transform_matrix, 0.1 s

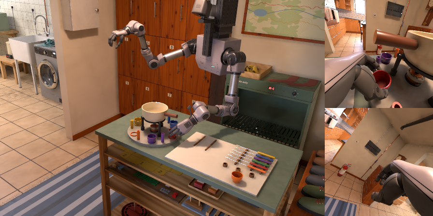R 644 -405 500, 46 -2 -89, 89 9 45, 30, tips 15 25 125, 22 69 125, 5 70 125, -11 40 66, -27 38 59. L 558 233 66, 23 -64 -73, -94 -34 0, 50, tips 15 -13 124, 23 -78 125, 5 -79 125, -12 -42 56, -28 -39 51. Base. Camera 1536 1472 931, -53 -74 -41, -82 57 3
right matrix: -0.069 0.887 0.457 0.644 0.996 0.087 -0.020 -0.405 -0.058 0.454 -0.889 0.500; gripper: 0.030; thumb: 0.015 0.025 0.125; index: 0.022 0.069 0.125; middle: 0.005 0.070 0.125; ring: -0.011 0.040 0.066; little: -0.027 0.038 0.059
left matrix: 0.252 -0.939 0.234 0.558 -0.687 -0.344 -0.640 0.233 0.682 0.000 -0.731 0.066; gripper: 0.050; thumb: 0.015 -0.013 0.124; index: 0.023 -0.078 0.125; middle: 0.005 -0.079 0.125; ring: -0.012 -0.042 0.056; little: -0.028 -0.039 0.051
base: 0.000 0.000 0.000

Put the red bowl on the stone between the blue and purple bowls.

right matrix: -0.069 0.887 0.457 0.644 0.996 0.087 -0.020 -0.406 -0.058 0.453 -0.889 0.500; ring: -0.012 0.041 0.066
left matrix: 0.250 -0.939 0.236 0.558 -0.685 -0.344 -0.642 0.233 0.684 -0.001 -0.729 0.062; gripper: 0.036; thumb: 0.016 -0.032 0.122; index: 0.022 -0.069 0.124; middle: 0.005 -0.069 0.123; ring: -0.011 -0.041 0.057; little: -0.027 -0.040 0.051
